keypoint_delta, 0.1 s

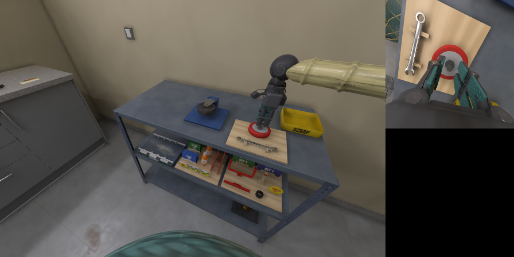R 323 384 517, 0 100 0, 36 0 93, 32. Camera 467, 0 64 77, 100 0 0

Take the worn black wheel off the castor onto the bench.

R491483499480503473526498540
